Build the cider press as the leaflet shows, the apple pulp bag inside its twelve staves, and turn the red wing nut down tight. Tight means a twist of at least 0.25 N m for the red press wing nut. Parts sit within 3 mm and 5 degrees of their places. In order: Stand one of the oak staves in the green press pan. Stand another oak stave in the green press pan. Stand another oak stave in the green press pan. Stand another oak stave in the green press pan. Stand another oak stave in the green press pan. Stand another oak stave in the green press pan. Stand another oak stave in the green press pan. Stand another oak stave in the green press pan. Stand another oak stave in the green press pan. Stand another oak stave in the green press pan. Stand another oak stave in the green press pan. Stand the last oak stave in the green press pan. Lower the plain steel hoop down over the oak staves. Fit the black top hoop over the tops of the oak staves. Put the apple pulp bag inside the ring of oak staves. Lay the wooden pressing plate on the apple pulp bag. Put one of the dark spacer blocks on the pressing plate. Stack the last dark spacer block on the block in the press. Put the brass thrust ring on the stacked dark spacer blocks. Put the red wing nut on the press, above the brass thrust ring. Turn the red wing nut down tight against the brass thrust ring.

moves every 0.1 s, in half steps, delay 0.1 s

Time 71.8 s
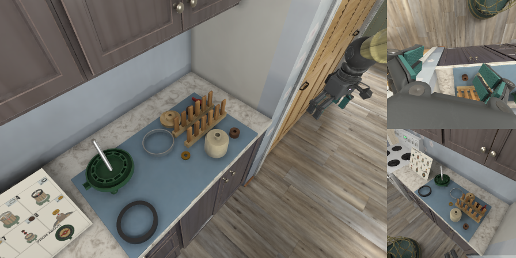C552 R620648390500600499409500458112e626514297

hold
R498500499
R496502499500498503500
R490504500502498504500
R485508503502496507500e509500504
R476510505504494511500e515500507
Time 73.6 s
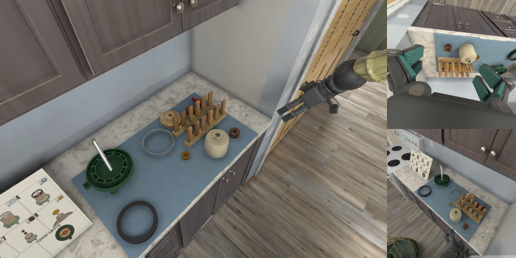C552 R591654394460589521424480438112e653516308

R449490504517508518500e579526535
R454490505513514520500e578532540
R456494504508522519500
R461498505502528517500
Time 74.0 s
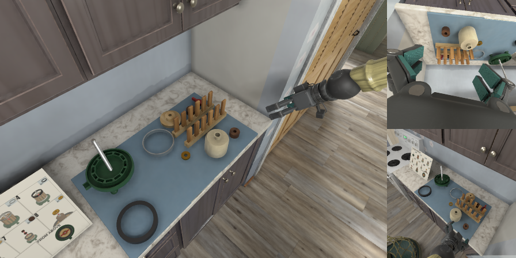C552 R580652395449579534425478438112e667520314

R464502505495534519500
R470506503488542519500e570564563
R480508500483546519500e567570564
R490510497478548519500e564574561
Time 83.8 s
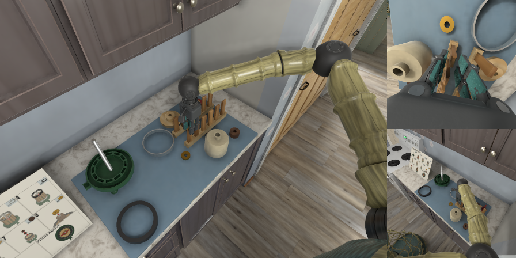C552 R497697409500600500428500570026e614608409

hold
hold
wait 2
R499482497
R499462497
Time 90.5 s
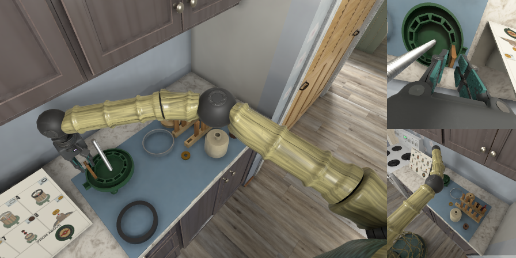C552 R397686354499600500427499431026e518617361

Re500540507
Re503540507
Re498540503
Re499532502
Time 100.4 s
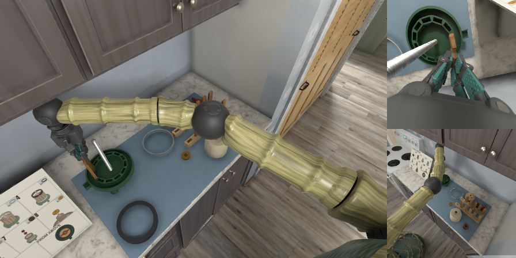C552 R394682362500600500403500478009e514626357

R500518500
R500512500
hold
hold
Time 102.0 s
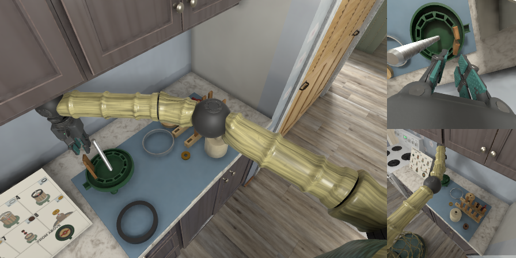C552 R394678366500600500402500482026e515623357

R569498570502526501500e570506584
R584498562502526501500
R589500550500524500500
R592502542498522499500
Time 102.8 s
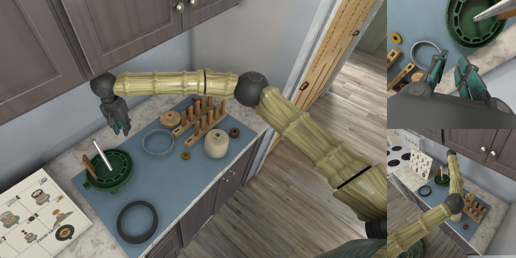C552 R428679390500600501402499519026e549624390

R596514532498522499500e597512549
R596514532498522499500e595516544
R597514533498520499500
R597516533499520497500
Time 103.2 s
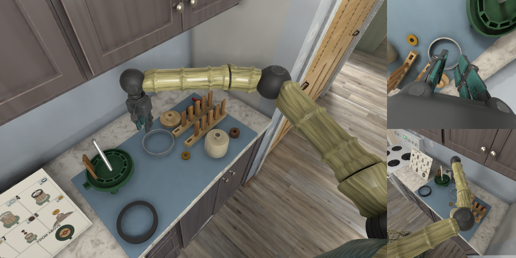C552 R451682399499600500407499536026e570626401

R596516532499520497500
R597516530498520499500
R597514530498520499500e598514522
R597514533498520499500
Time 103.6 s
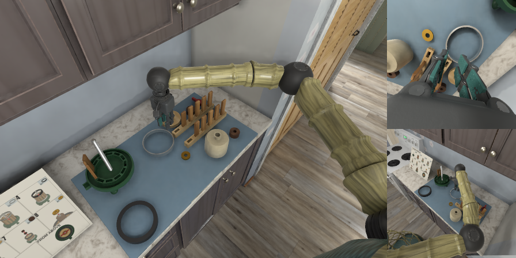C552 R472685406499600500413499550026e591627408

R596516532498522499500
R596514532499522497500
R589512528499518497500
R577510525500516500500
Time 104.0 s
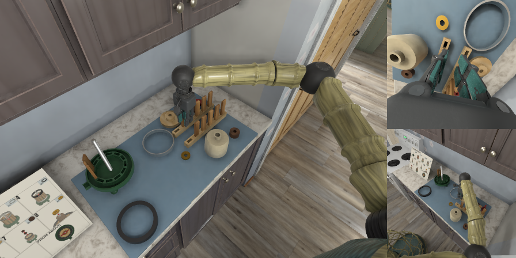C552 R493688414500600500422500563026e612629411

R559508519500514500500e557510500
R539504513
R520500506499504497500
R506500502
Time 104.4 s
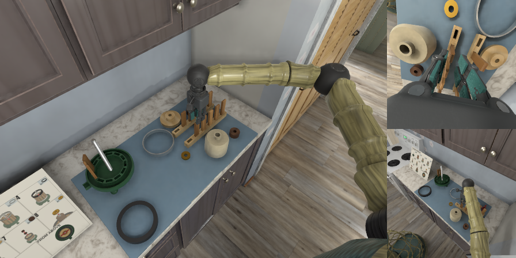C552 R505690418499600500427500569026e625630411

hold
R498500499500500500500
hold
hold
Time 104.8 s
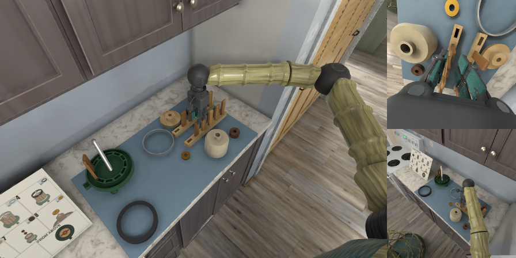C552 R505690418500600500428500569026e626630411

R499508497
R499518497
R500528500
R500532500
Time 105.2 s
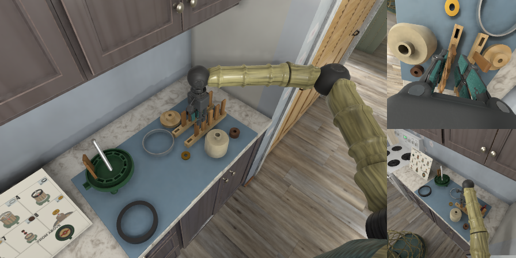C552 R505693418500600500428500569026e626631411

R500526500
R501516498
hold
hold
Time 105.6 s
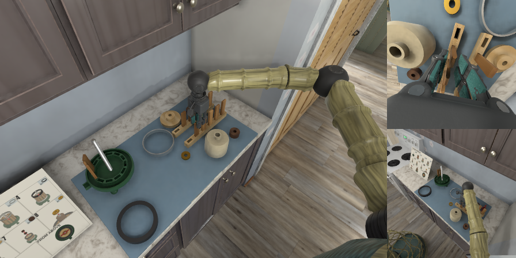C552 R505698418500600500428500569026e626633411

R498498499500500500474
hold
hold
hold
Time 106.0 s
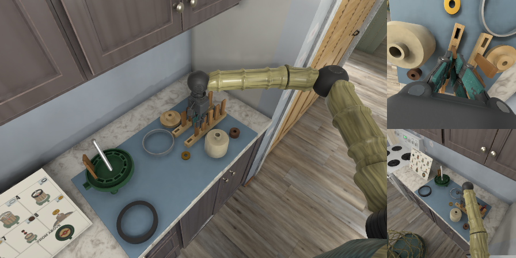C552 R505698418500600500428500569009e626633411

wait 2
R498484499
R498466499
R498448499
R493440496e493480500
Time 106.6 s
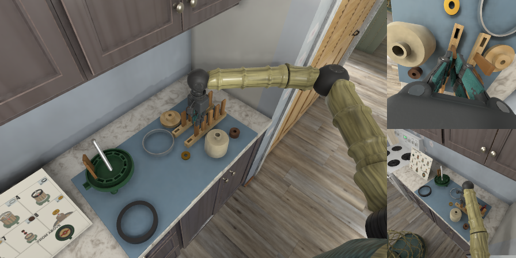C552 R505694418500600500428500569009e626631411

R471444489500498500500e471486501
R448454481500494500500
R423464475500490500500
R411470469500488500500
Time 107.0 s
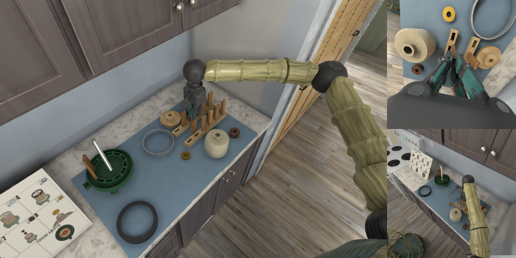C552 R501684417500600500427500568009e620628411

R404480465501488498500
R403490467502488501500e400498489
R402496468502486501500e405504485
R403500467502486501500e406500481
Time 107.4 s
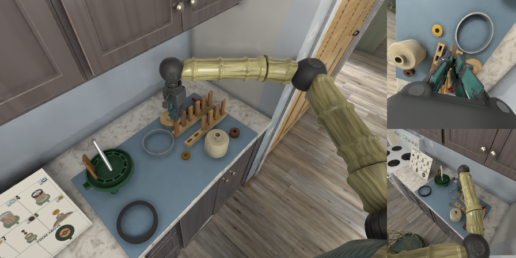C552 R479678409501600500421501561009e600625409

R403500467502488501500e406498476
R401498466501488503500e404498472
R401500466501486503500e404498468
R401500466502486501500e403498462
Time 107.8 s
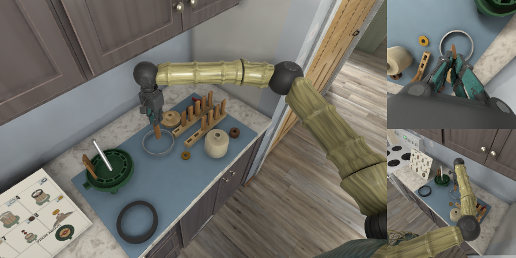C552 R458678402501600499415501553009e578625404

R403500467502488501500e405500459
R403500467502488501500e407500453
R404502465502488501500e406502447
R402500464502488501500
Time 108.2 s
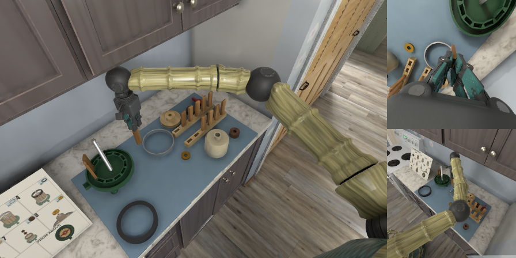C552 R439678396501600499411501545009e557624395

R403496462501486503500
R405500459501486503500
R406498457502488501500
R411500453502490501500
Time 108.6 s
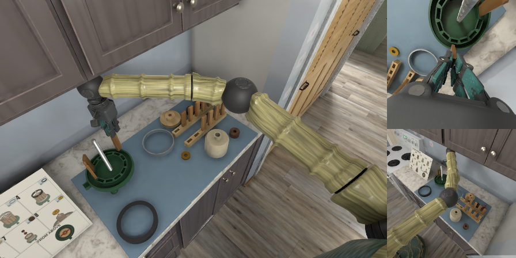C552 R418678388501600499407501536009e536624380

R425500450503492502500
R443498455
R464496468
R479496477
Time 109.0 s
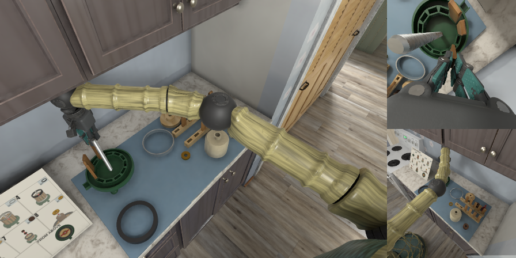C552 R399678376501600500405501530009e519624363

R490500489
hold
hold
hold
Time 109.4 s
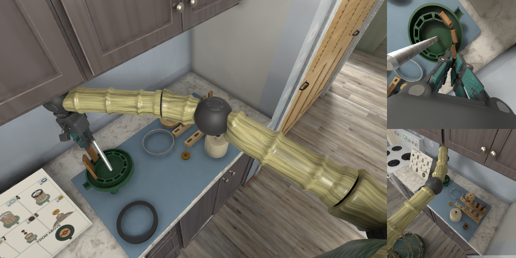C552 R396678373500600500405500530009e516624359

hold
R498500492
R495500485
R495500485
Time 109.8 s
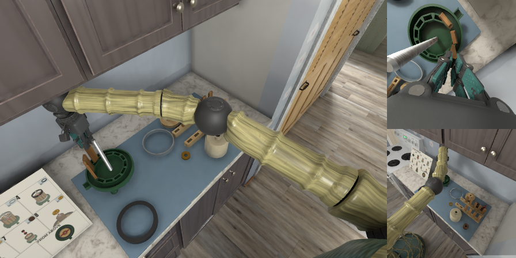C552 R396678372500600500405500530009e516624359

R498500489
R499502494
R499504497
R500508500
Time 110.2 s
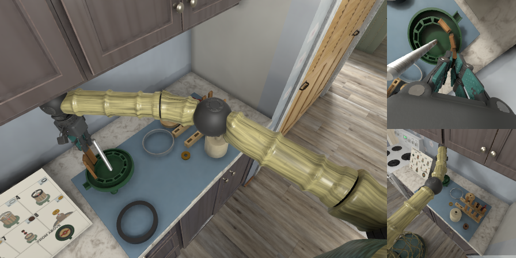C552 R395679370500600500405500530009e516624359

R501512498
R501518498
R500522500
R500522500
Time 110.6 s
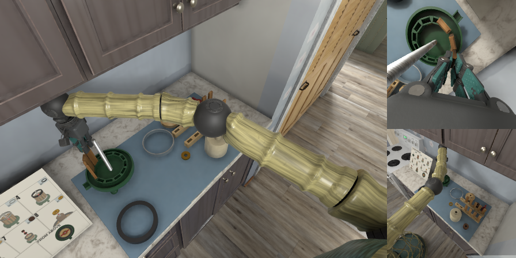C552 R396682370500600500405500530009e516626359

R500518500
R501512498
R501506498
hold
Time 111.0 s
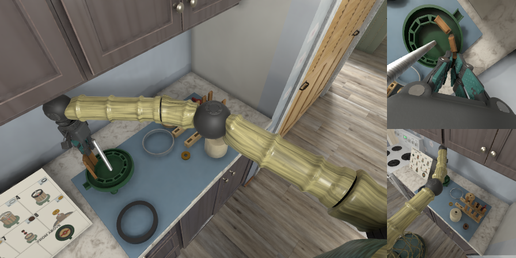C552 R396686370500600500405500530009e516628359

hold
R498500499500500500517
hold
hold
R500500500
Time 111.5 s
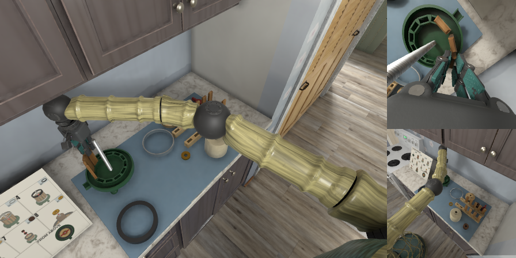C552 R395686370500600500405500530023e516628359

R500490500
R500474500
R502464501
R504462505
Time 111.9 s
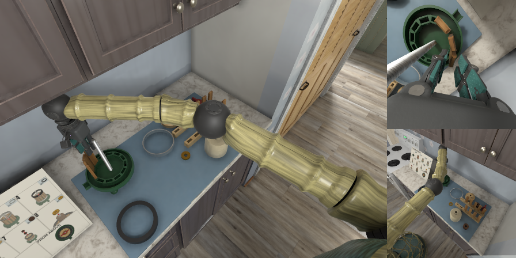C552 R395684370500600500405500530026e516626359

R514472523498504499500
R529486547498508499500
R551496565500510500500
R569500570500512500500
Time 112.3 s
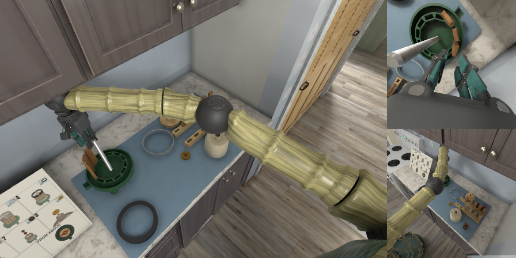C552 R398678375500600500405500533026e518624362

R583500567500514500500e581506585
R589502561500512500500e587510583
R590506557500512500500
R591512555498512499500
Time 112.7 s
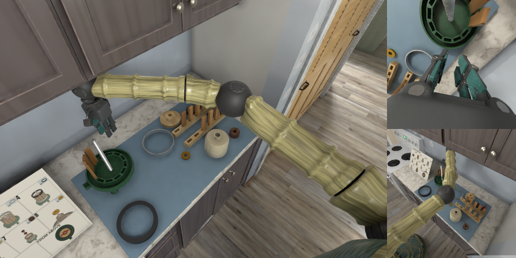C552 R415678390500600501409500541026e536624380

R592514553498512499500
R592516553498512499500
R592516553498512499500
R592516553498512499500
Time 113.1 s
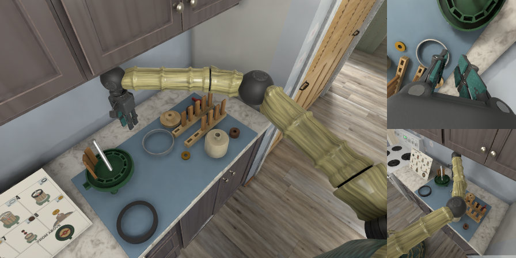C552 R435681402499600501413499549026e556625394

R593516552498512499500e590512541
R593516552498512499500
R591516551498512499500
R590514552500514500500
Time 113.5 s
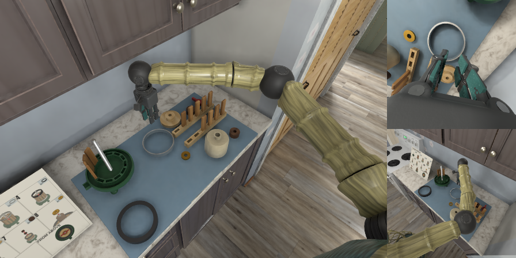C552 R455684414499600500418500557026e576627403

R591516551501512498500
R591516551499512497500e583516519
R586514547498512499500
R576514544498510499500
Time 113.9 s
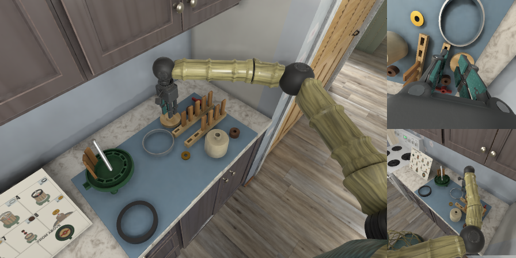C552 R472687424500600501423499564026e595629408

R560510533500508500500
R537504521
R518500509501502498500
hold
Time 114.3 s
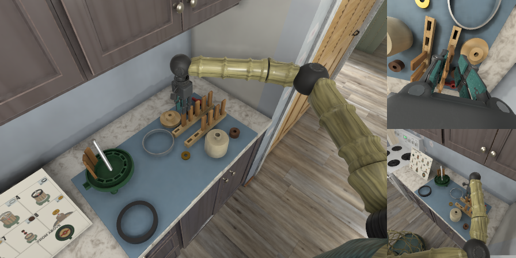C552 R488690433499600500428499569026e607630410

R500500500
hold
hold
hold
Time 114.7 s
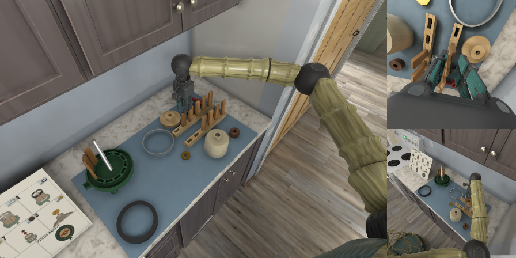C552 R489690434500600500428500569026e608630410

R499508497
R499518497
R499528497
R499532497
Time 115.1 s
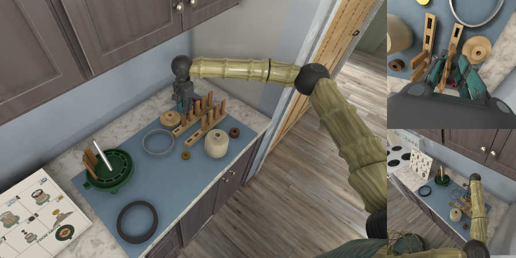C552 R489691434500600500428500569026e608630410

R499526497
R500514500
R500504500
hold
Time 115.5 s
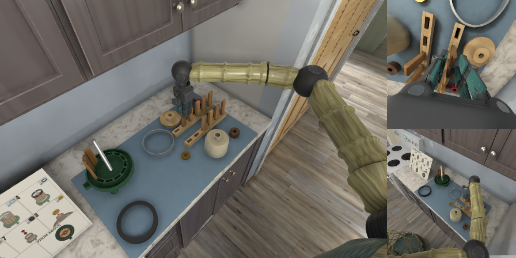C552 R489697434500600500428500569026e608632410

R499500497500500500474
hold
hold
hold
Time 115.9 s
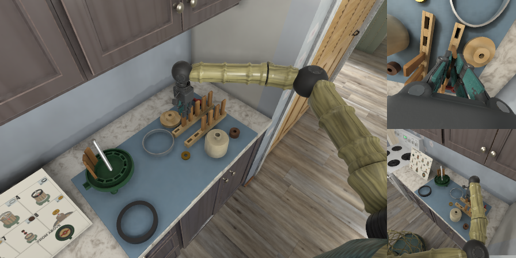C552 R489698433500600500428500569009e608633410

hold
hold
R500482500
R500462500e500494500
R497444498
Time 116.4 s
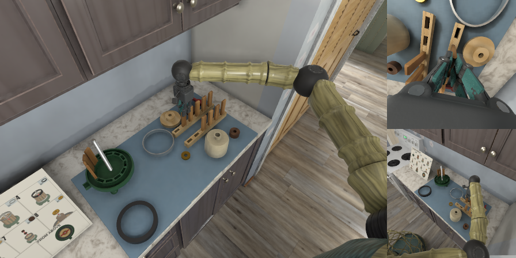C552 R489695434500600500428500569009e608632410

R491438492
R470442481500502500500
R448454467
R429464455
